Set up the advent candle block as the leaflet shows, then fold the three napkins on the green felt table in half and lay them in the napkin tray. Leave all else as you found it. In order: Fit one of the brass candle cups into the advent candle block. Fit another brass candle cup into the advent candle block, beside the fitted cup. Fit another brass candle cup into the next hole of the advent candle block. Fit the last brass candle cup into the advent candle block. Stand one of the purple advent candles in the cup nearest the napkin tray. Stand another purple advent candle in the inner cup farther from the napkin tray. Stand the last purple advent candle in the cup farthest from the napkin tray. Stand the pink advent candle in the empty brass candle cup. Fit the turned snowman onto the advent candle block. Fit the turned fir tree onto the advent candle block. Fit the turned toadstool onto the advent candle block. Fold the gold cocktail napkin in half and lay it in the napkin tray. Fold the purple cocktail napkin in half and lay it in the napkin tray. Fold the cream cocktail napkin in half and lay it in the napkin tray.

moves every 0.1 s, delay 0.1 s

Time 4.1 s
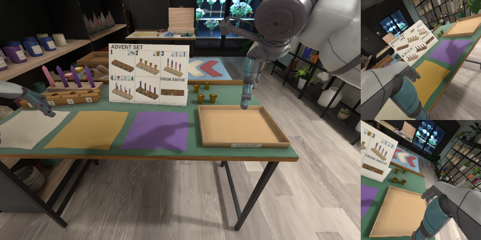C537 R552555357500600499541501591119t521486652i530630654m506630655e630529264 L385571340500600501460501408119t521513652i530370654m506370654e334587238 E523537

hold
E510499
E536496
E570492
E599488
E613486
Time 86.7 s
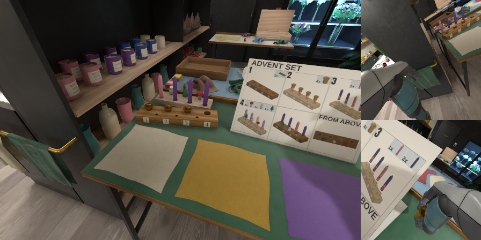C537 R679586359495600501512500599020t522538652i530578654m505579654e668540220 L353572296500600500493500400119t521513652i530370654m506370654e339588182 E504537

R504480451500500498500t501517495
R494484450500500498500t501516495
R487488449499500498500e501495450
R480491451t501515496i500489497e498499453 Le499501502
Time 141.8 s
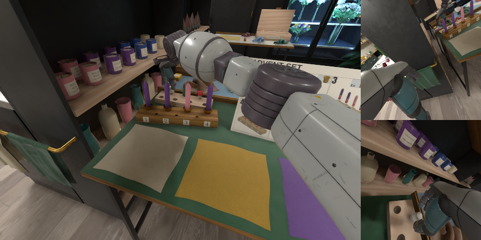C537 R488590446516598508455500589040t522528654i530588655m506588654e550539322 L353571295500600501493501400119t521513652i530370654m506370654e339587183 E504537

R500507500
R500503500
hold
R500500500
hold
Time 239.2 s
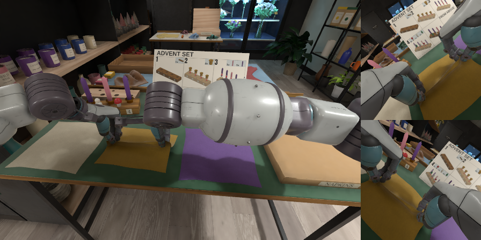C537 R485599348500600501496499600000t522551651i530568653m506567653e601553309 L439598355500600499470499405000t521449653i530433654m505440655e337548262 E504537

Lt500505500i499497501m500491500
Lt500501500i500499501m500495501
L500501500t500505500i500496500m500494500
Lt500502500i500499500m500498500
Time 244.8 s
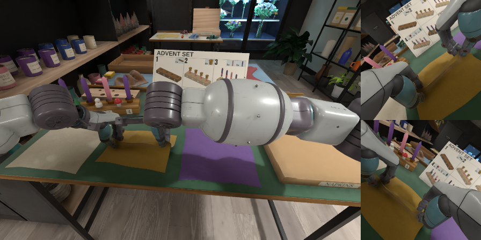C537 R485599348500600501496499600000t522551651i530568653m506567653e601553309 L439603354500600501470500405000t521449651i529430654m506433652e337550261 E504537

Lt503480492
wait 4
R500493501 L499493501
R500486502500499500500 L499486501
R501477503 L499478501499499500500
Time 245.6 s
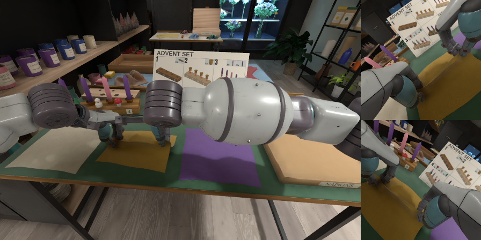C537 R485597348500600500496500600000t522551651i530568653m506567653e601552309 L438602355500600501470501405000t521449651i529430654m507433652e337550261 E504537

R501473503499499500500e501483502 L500473500
R502468503499498500500e501479502 L500468501500498500500e501489503
R502465503500498500500e502479501 L501466500500498500500e502488505
R504463502500497500500e503480499 L502463499500498500500e502488507
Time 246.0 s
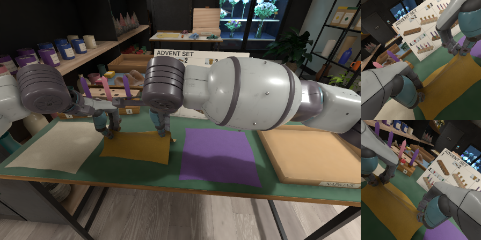C537 R485587349500600500494500600000t522551651i530568653m506567653e601546310 L438592355500600500472500404000t521449651i529430654m507433652e337547262 E504537

R506465500e503481499 L504463498500498500500
R508471500500498500500 L506468498500498500500
R511479501i499487495 L509474498
R519486503 L515483499499499501500
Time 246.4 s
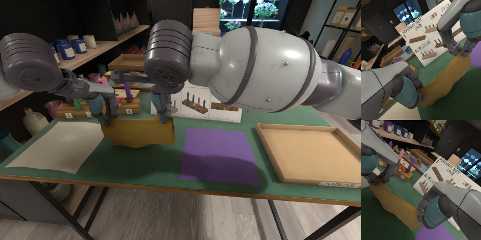C537 R487572350500600500490500600000t522551651i530568653m506566653e603539309 L440576354500600500475500403000t521448651i529430654m507433652e338542265 E504537

R526489503 L521487500
R534490503t503520492e528496484 L530490502
R539492503e533496480 L535491504
R542494504e536498477 L539493505
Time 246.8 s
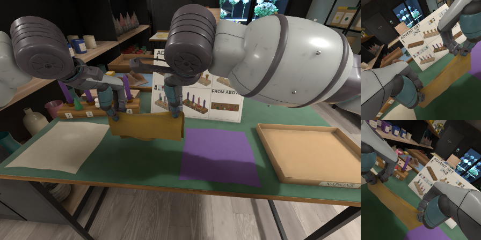C537 R496568351500600500490500600000t522552651i529568653m506566653e611537305 L448571353500600500475500403000t521448651i529430654m507433652e343542273 E504537

R542496504e533501477 L539495505
R539498504i500486494m501494497e532502477 L538498504
R537500503e529501477 L535500504
R536501503 L534501503
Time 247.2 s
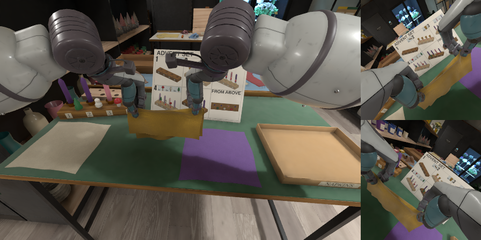C537 R514566352500600500490500600000t522552651i530568653m506566653e624537296 L466569355500600499475499403000t521448651i529430654m507433652e353542287 E504537

R535500502 L534500503
R535501502 L534501503
R535501503 L534501503e525498524
R535500503 L534501503e525498523
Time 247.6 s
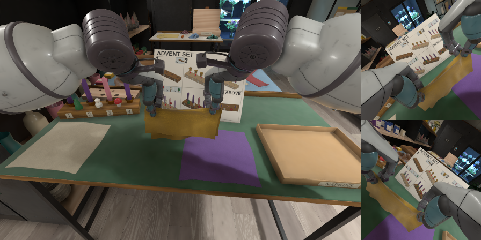C537 R526566353500600500490500600000t522552651i531568653m506566653e634538287 L478569356500600499475499403000t521448651i529430654m507433652e364543299 E504537

R535500502 L534500502e528498523
R535500502 L534501502e528499522
R535501502 L534501502e529499521
R536501502 L534501503e530499520
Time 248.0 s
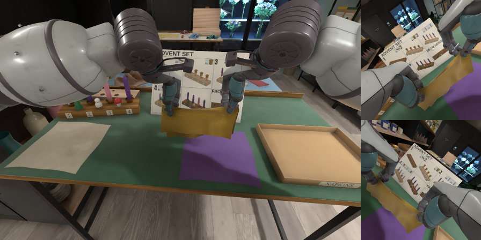C537 R541566354500600500490500600000t522552651i531568653m506566653e643539277 L494569357500600499475499403000t521448651i529430654m507433652e375541308 E504537

R535500503 L534500503e530499519
R535500503 L534500502e531499518
R535500503 L534501502e531499517
R535500502 L535501503e532498516
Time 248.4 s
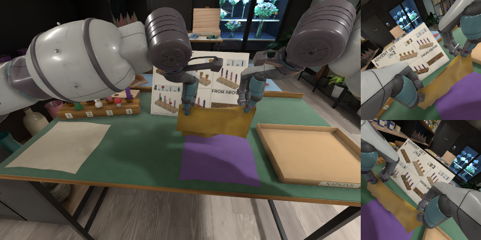C537 R555566354500600500490500599000t522552651i531568653m506566653e651540267 L508569358500600499475499403000t521448651i529430654m507433652e387541316 E504537

R535500502 L535501503e532498515
R535500503 L535501502e532499514
R535501503 L534501502e532499513
R535500503 L534501503e533498512
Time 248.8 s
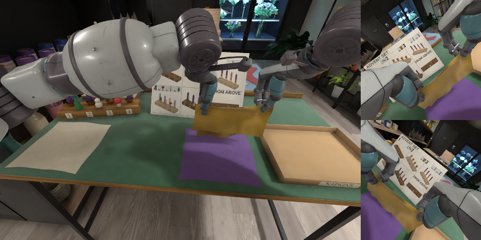C537 R569566355500600500490500600000t522552651i531568653m506566653e656540257 L522569358500600499475499403000t521448651i529430654m507433652e401540322 E504537

R535500503 L534501503501500500500e534498511
R535500503 L535500503e534498510
R534500503 L534500503e534498509
R534500503 L534501504e531498507
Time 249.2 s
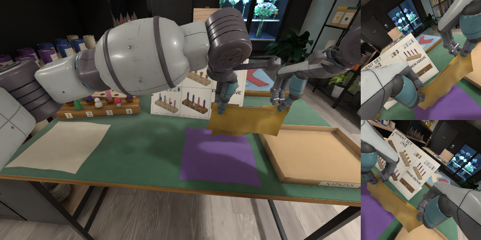C537 R583566356500600500490500600000t522552651i531568653m506566653e661540248 L536569359500600500475499403000t521448651i529430654m507433652e414539326 E504537

R534500503 L534501504e531498506
R534500504 L534501504e534498506
R534501503 L534502504e533499505
R534501504 L534502504e533499504
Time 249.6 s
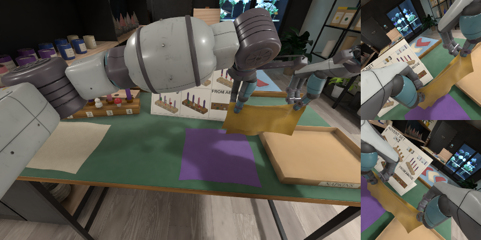C537 R595566357500600500490500600000t522552651i531568653m506566653e663539241 L548569361500600499475499403000t521448651i529430654m507433652e428538329 E504537

R534500504 L534500504e533498503
R533502504 L534503504e532499502
R534502504 L534503505e533499501
R534503505 L534504505e533499500
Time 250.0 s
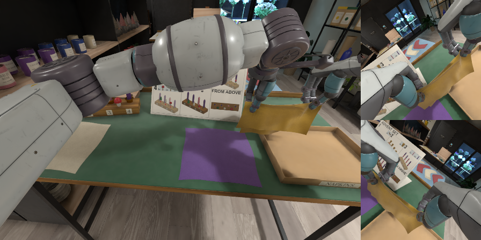C537 R611566359500600500490500600000t522552651i531568653m506566653e665539235 L563569362499600499475499403000t521448651i529430654m507433652e441537330 E504537

R533505505 L534505505e532501499
R534505505 L534505505e531500498
R533506505 L534506505e532501497
R533506505 L533507505e532501496
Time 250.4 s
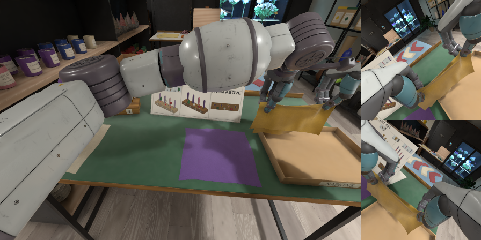C537 R624569360500600500490500600000t522552651i531568653m506566653e666539231 L577571364499600499475499403000t521448651i529430654m507433652e455536330 E504537

R533506505 L533507506e531492496
R530506505 L530507505e525483495
R526506504 L526506504e522479495
R520502504 L521503504e518481495
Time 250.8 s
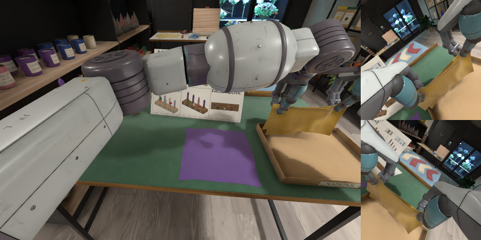C537 R637572363500600500490500599000t522552651i531568653m506566653e667540229 L590574366499600499475499403000t521448651i529430654m507433652e467534328 E504537

R515503502 L515504503e513487496
R509501502 L508501503
hold
L500501500
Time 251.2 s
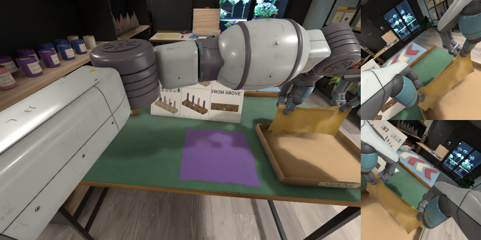C537 R642573364500600500490500599000t522552651i531568653m506566653e667540228 L595575367499600500475499403000t521448651i529430654m507433652e474528326 E504537

hold
hold
hold
hold
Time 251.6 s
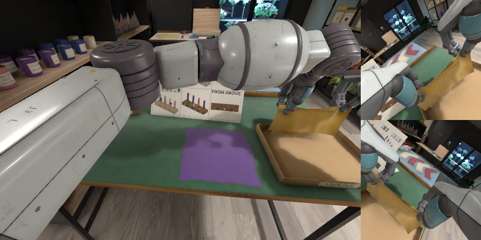C537 R642573363500600500490500600000t522552651i531568653m506566653e667540228 L595575367500600500475500403000t521448651i529430654m507433652e474528326 E504537

hold
hold
hold
hold
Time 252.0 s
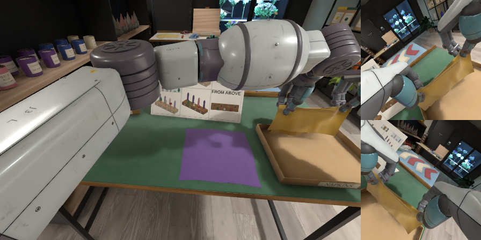C537 R642573363500600500490500600000t522552651i531568653m506566653e667540228 L595575367500600500475500403000t521448651i529430654m507433652e474528326 E504537

hold
hold
hold
hold
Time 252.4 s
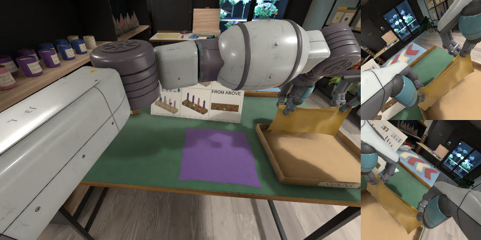C537 R642573363500600500490500600000t522552651i531568653m506566653e667540228 L595575367500600500475500403000t521448651i529430654m507433652e474528326 E504537

hold
R501502502 L501502502
R503504504 L503505504
R505508506 L505508506
R506510506 L505509506
R505511505 L505509505
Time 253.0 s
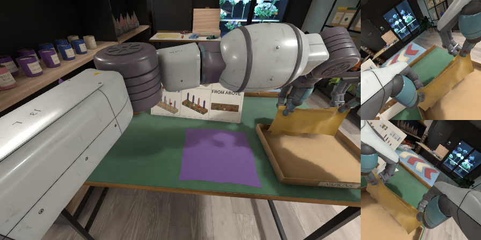C537 R644575365500600500490500600000t522552651i531568653m506566653e667541229 L597578369500600500475500403000t521448651i529430654m507433652e475530326 E504537

R504511503 L504509503
R503510499501500500500 L503510500
R502510496502500500500 L502510497502500500500
R501510492504500500500 L501510493503500499500
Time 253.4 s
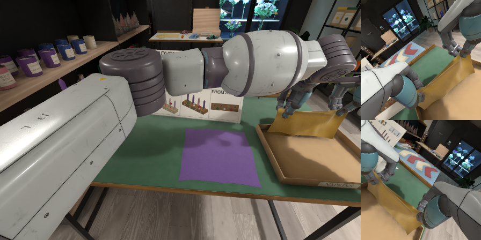C537 R645579366500600501490499599000t522552651i531568653m506566653e667542229 L598582369500600500475500403000t521448651i529430654m507433652e477532325 E504537

R500511490505500500500 L500510490505500499500
R499510488505500499500 L498510490505500499500
R498510488505500499500 L498509489505500500500e495498501
R498510488505500500500 L498508490505500500500e497497501
